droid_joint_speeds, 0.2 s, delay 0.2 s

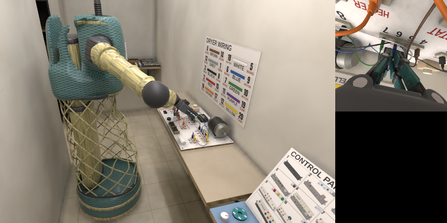R joints 74 55 68 127 6 62 -86, 664 -167 919, 75 13 -65, -18 98 0, 7. Torso joints 811. Base. Camera 348 -1450 1589, 9 89 -45, 100 -9 3

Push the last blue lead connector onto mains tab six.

[0.09, -0.01, -0.02, -0.01, 0.25, -0.04, -0.09, 0.94, 0.001, 0.000, 0.000, 0.00]
